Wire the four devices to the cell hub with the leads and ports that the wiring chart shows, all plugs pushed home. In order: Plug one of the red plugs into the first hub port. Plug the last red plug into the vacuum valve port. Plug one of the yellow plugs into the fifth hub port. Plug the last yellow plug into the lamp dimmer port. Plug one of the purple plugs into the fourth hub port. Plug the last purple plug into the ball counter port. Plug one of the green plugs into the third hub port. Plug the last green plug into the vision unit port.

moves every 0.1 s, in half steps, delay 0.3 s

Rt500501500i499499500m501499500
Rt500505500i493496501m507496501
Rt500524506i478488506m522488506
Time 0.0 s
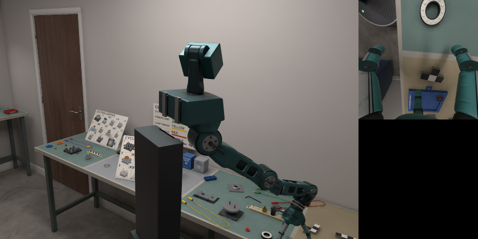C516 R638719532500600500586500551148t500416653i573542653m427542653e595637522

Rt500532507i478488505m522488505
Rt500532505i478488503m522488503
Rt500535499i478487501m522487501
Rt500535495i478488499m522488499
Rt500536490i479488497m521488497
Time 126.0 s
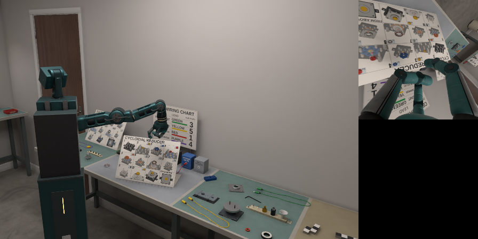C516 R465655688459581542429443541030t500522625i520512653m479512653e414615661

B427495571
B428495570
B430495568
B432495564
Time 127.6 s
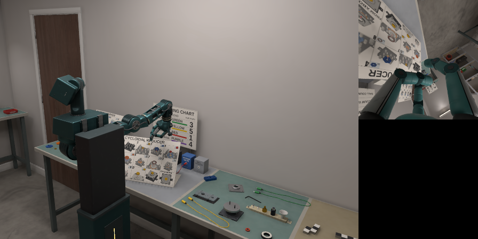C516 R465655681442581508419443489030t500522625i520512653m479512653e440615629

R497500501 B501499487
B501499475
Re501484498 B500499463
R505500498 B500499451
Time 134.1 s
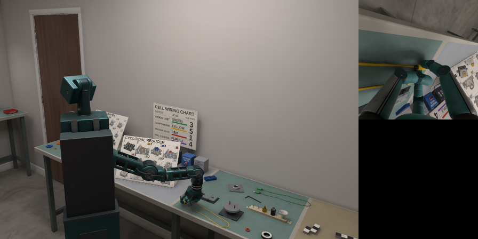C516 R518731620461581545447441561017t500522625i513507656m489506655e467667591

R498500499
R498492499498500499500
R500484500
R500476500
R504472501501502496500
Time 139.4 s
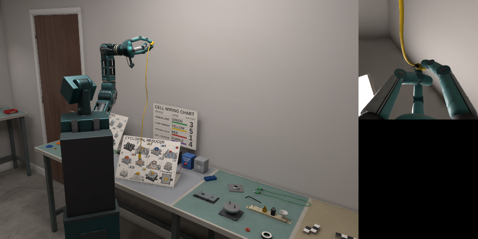C516 R462508647596477515479477595016t500522625i514508656m490506654e402582647

hold
hold
hold
hold
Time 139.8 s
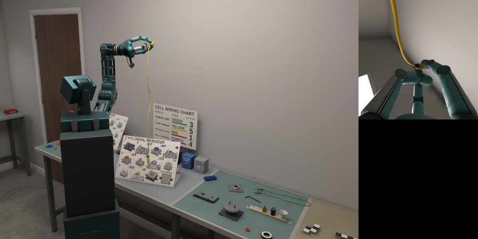C516 R462508647596477515479477595016t500522625i514508656m490506654e402582647

hold
hold
hold
B506500505
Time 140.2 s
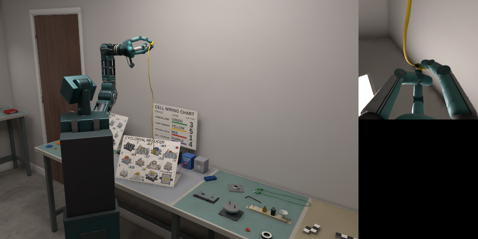C516 R462508647596477515479477595016t500522625i514508656m490506654e402582647

B517500515
B530501528
R489502517 B541502541
B551502549
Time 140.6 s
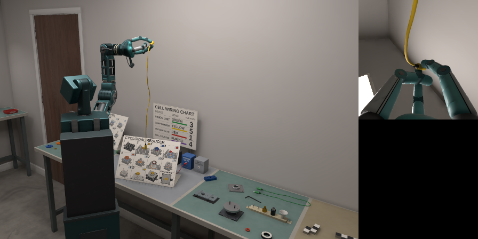C516 R461508649596477517478476595016t500522625i514508656m490506654e399582650

B559503554
B564504559
B566504562
B564504558
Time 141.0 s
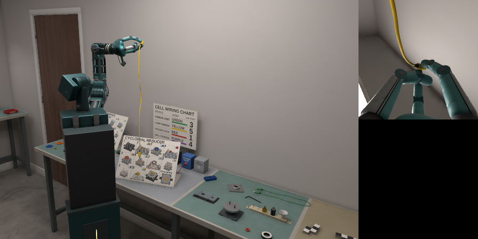C516 R438508677593477530465477591016t500522625i514508656m490506654e378583668

B561503555
B554503549
B546502542
B534502531
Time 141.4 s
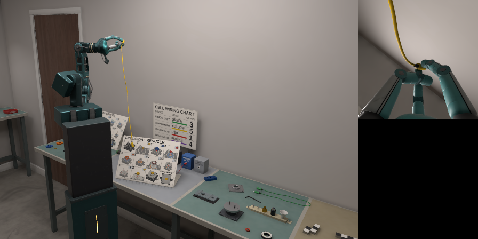C516 R404508707586477545450477583016t500522625i514508656m490506654e348582687

B522501519
B510501507
R514498491 B507501496
B513500487
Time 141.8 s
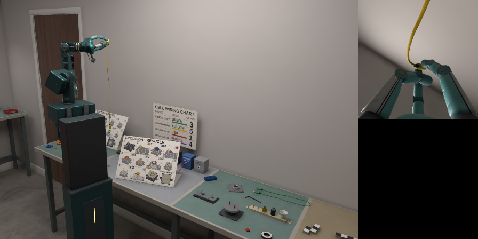C516 R382508722581477554442477578016t500522625i514508656m490506654e329582696

B524500477
B534500468
B543499460
R491502512 B551498451
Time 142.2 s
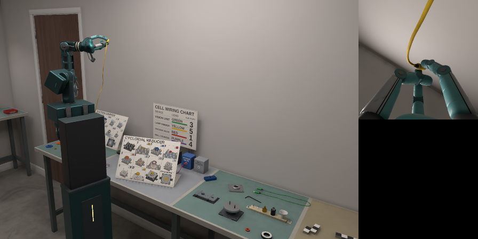C516 R385508722583477551444476579016t500522625i514508656m490506654e328582701

R503500503 B558497446
B564497442
B568496439
R498502506 B570496436
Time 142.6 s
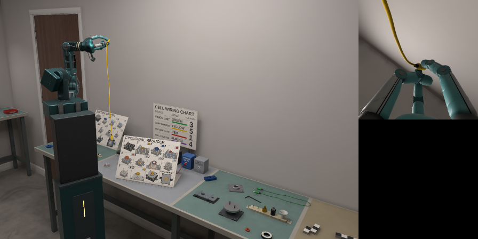C516 R383508736589477540455477586016t500522625i514508656m490506654e326582720

B570496435
B569496437
B567496439
B564496443
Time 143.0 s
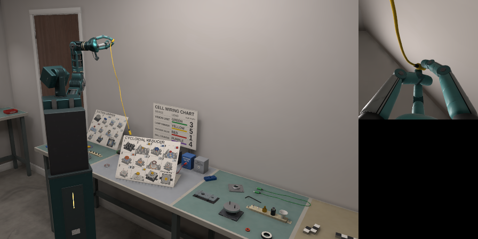C516 R386508753594477524471477593016t500522625i514508656m490506654e327583748

B558496448
B551497455
B543498464
R500498494 B535498472
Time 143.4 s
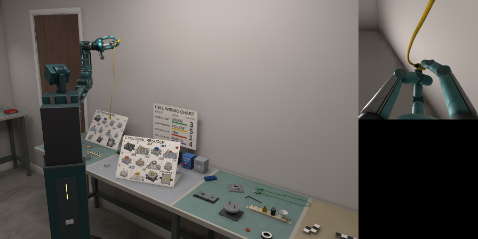C516 R393508767597477507488477597016t500522625i514508656m490506654e334583773

R501498492 B525499479
B514499489
hold
R499498491
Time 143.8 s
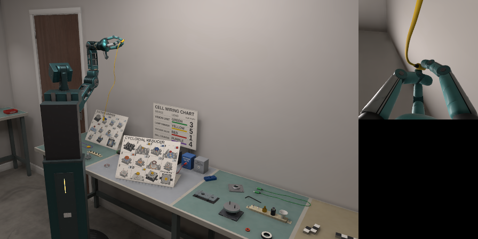C516 R397508776597477498497477597016t500522625i514508656m490506654e338582786

hold
hold
hold
hold
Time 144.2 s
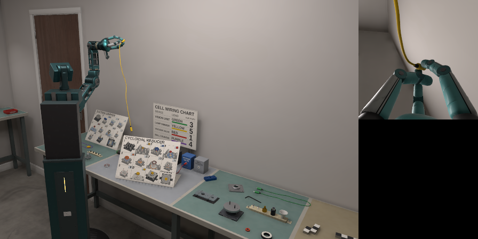C516 R398508776597477497497477597016t500522625i514508656m490506654e338583787

hold
hold
hold
hold
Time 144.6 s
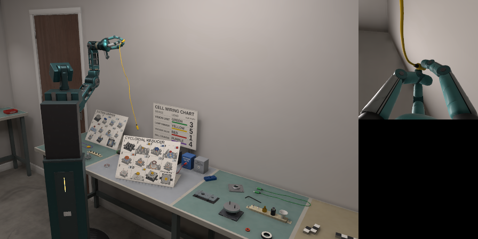C516 R398508777597477497497477597016t500522625i514508656m490506654e339583787

hold
hold
hold
hold
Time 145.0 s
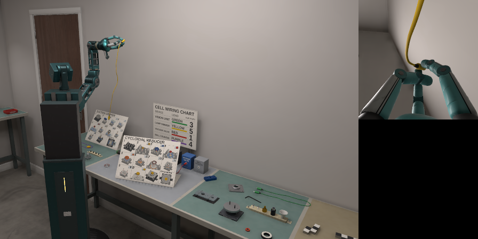C516 R398508776597477497497477597016t500522625i514508656m490506654e339583787

hold
hold
hold
hold
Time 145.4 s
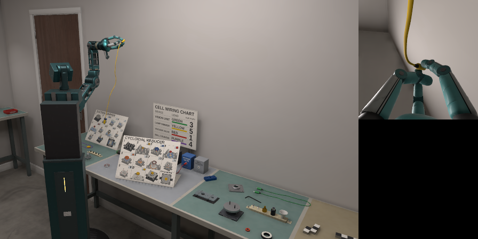C516 R398508776597477497497477597016t500522625i514508656m490506654e339583787

hold
hold
hold
hold
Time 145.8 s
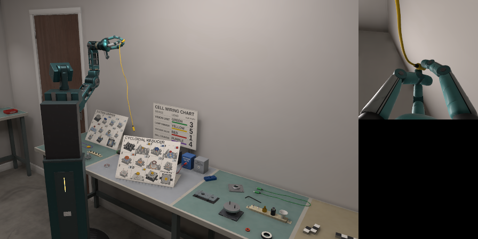C516 R398508776597477497497477597016t500522625i514508656m490506654e339583787

hold
hold
hold
hold
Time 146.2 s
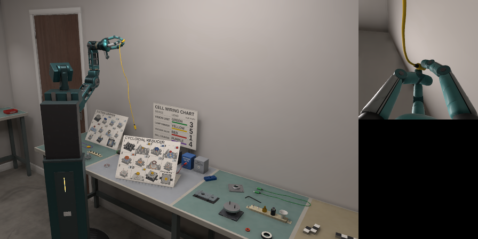C516 R398508776597477497497477597016t500522625i514508656m490506654e339583787

hold
hold
hold
hold
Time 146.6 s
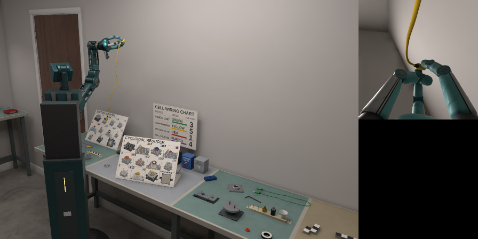C516 R398508776597477497497477597016t500522625i514508656m490506654e339583787

hold
hold
hold
hold
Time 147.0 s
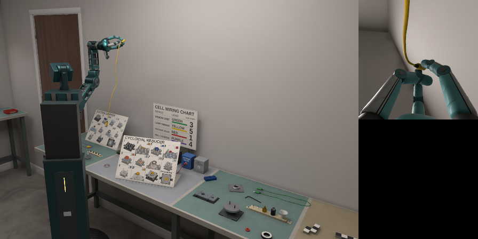C516 R398508776597477497497477597016t500522625i514508656m490506654e339583787

hold
hold
hold
hold
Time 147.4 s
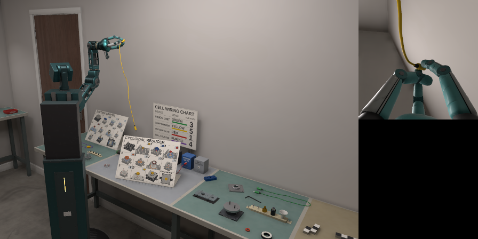C516 R398508776597477497497477597016t500522625i514508656m490506654e339583787

hold
hold
hold
hold
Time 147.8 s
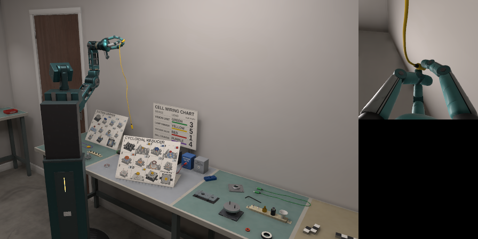C516 R398508776597477497497477597016t500522625i514508656m490506654e339583787

hold
hold
hold
hold
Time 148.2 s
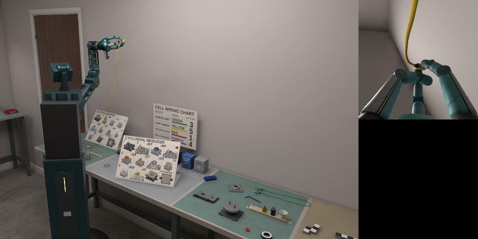C516 R398508776597477497497477597016t500522625i514508656m490506654e339583787

hold
hold
hold
hold
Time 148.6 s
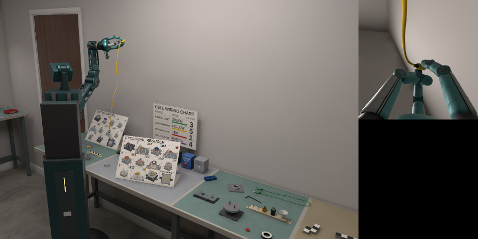C516 R398508776597477497497477597016t500522625i514508656m490506654e339583787

hold
hold
hold
hold
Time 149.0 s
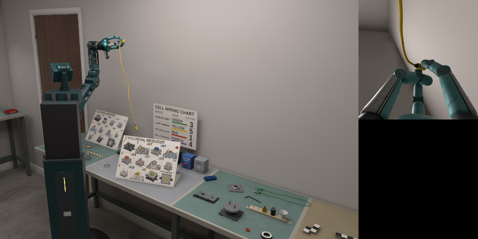C516 R398508776597477497497477597016t500522625i514508656m490506654e339583787

hold
hold
hold
hold
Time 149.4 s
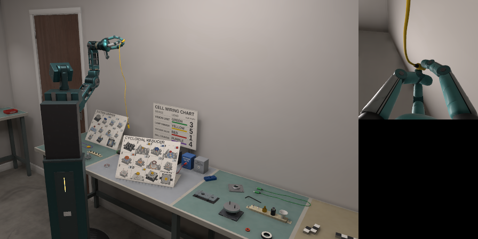C516 R398508776597477497497477597016t500522625i514508656m490506654e339583787

hold
hold
hold
hold
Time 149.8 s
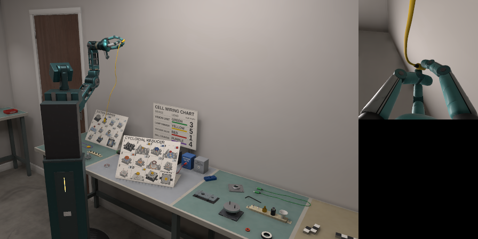C516 R398508776597477497497477597016t500522625i514508656m490506654e339583787

hold
R500504500
R501508498502502501500
R501516498504504501500
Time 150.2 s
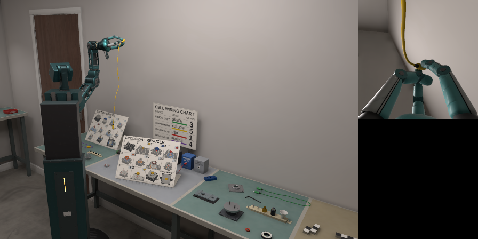C516 R398508776597477497497477597016t500522625i514508656m490506654e339583787

R499522497504506501500
R501530498504506501500
R501536498506506502500
R501540496506508502500
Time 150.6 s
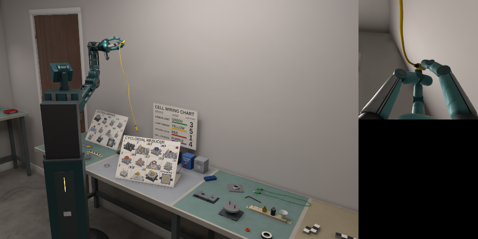C516 R398511776597478495500475597016t500522625i514508656m490506654e339585789

R502542494505508504500
R504544495505508504500
R502546494507510505500
R502548494507510505500
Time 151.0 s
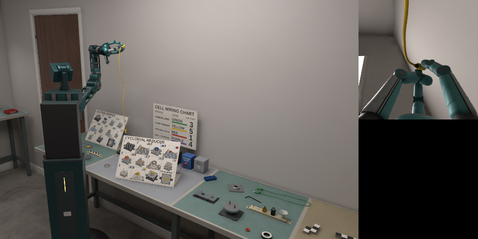C516 R398519775597480489505472596016t500522625i514508656m490506654e341592792

R501548496505508504500
R501548496505508504500
R501546496505508504500
R501546496506508502500
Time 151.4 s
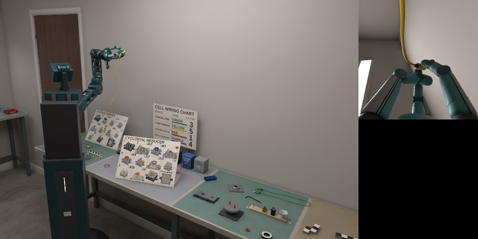C516 R399531773597483481512467594016t500522625i514508656m490506654e343599795

R500546496506508502500
R502546494506508502500
R502546494504508501500
R505546493504508501500
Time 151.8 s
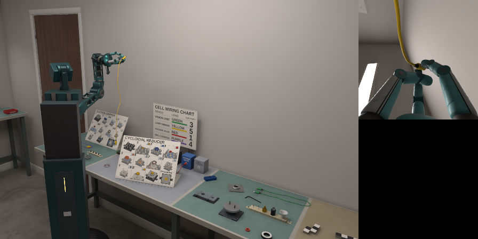C516 R399540773596485476517464592016t500522625i514508656m490506654e344607797

R505546493503508503500
R505548493503508503500
R502548494504506501500
R500546494504506501500
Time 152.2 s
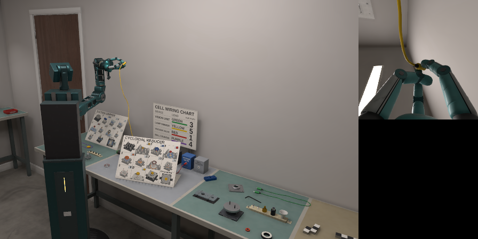C516 R400550771595487470523462590016t500522625i514508656m490506654e347616798

R500546496504506501500
R499546497504504501500
R498544499504504501500
R499544497504504501500
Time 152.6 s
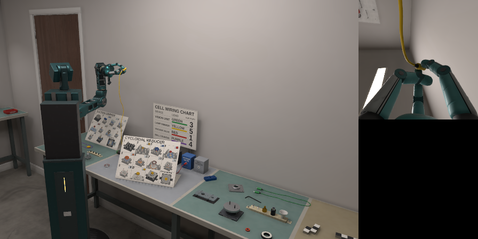C516 R400560770593489466527460588016t500522625i514508656m490506654e348625798

R502546494502506501500
R509548488502506501500
R515550482504508501500
R525554475503510503500
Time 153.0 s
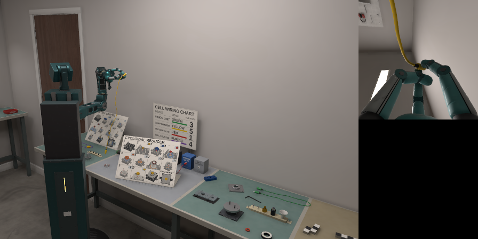C516 R400569769592490463530458586016t500522625i514508656m490506654e349633798

R533556470503512503500
R542560465500512504500
R551564462498510506500
R561568459495508509500
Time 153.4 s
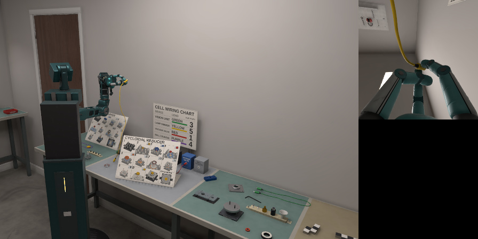C516 R406582763589492456537457582016t500522625i514508656m490506654e354643794

R570572458494508510500
R580580460492506514500
R586586460492502516500
R588592461490498520500
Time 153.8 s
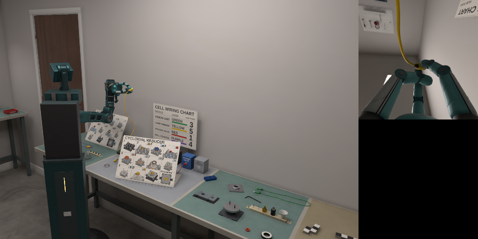C516 R417595755587495451544462582016t500522625i514508656m490506654e364655784

R587596463492494521500
R585598468496492522500
R580598475498490523500
R576600486500486523500
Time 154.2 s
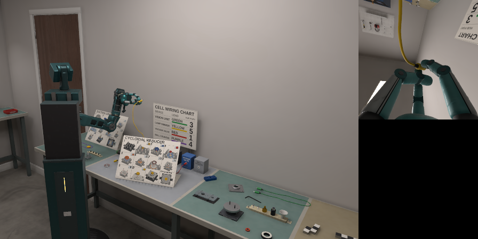C516 R436615747587503451548473584016t500522625i514508656m490506654e372668770

R571600495502482522500
R566600500507480522500
R563604503507480522500
R559610503508480524500
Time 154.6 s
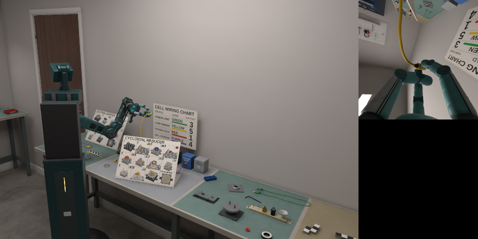C516 R452637743590517459543481588016t500522625i514508656m490506654e375676759

R552616503508480524500
R544622502510478523500
R535624503510478523500
R529620503513480522500
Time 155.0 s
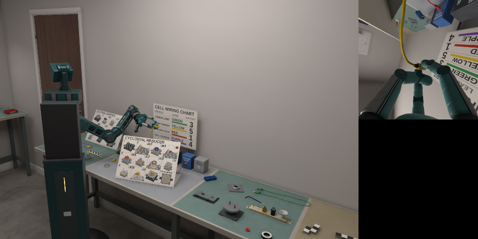C516 R465661744590534473534483592016t500522625i514508656m490506654e375681752

R522614504514480520500
R516602508514480518500
R512588513515482517500
R509568516515484512500
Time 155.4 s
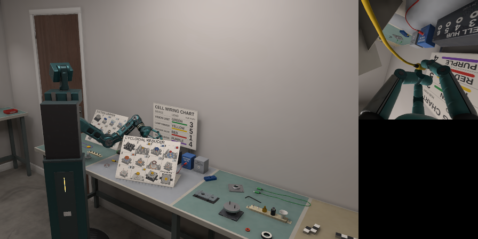C516 R472690745586551492522478595016t500522625i514508656m490506654e373687744

R507550516513486509500
R509528510510490506500
R512510507510492502500
hold
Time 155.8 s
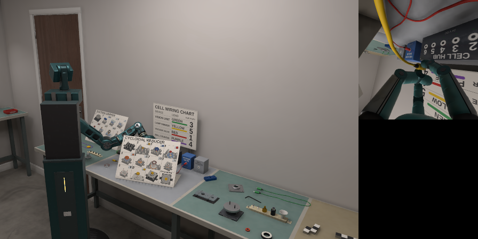C516 R474703748581558505515471595016t500522625i514508656m490506654e372689740

R502500501
hold
hold
R502506501500498500500
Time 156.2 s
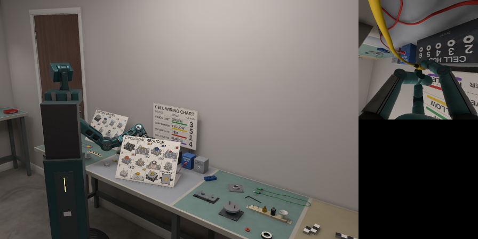C516 R475704749581558510512467594016t500522625i514508656m490506654e373689739

R506514502499498502500
R510526502500496504500
R516534504500494504500
R518542503500494504500
R519544505500494504500
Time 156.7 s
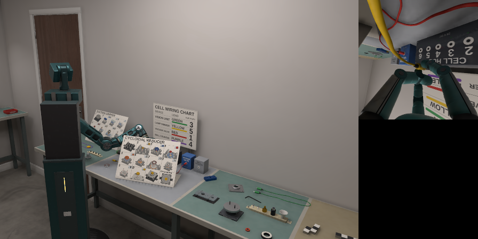C516 R476706749580559511511467594016t500522625i514508656m490506654e373689739

R518542505500494504500
R516538502500494504500
R515530501
R513520501
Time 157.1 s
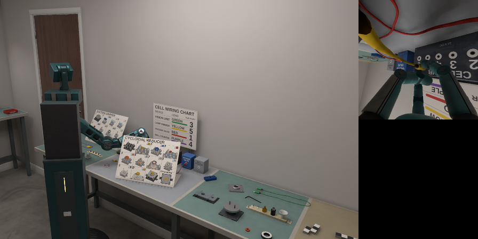C516 R480715750577562515508467594016t500522625i514508656m490506654e376687738

R508510501
R504504501
hold
hold
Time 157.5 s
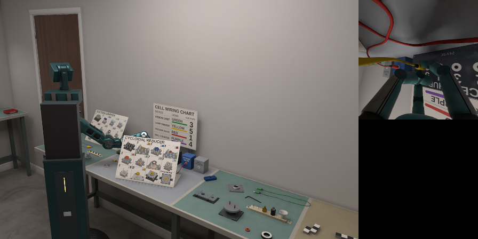C516 R483721751576563517506467594016t500522625i514508656m490506654e378685738

hold
R501500503499498502500
R503500503499496502500
R506498507500496500500
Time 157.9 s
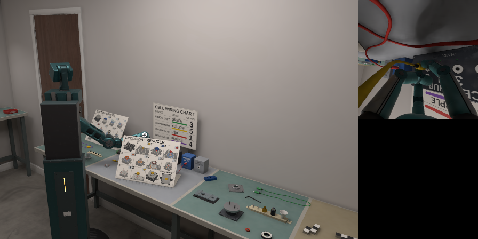C516 R483721751576563517506467594016t500522625i514508656m490506654e378684738

R506498507500496500500
R505498508
R505500508
R505500510
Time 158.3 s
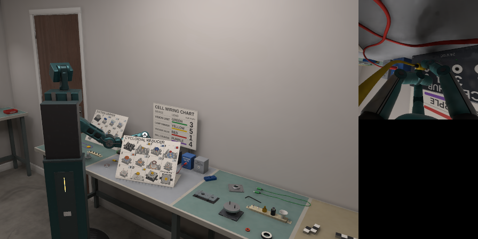C516 R484721752575563518504468595016t500522625i514508656m490506654e379683738

R505500510
hold
R503500508
hold
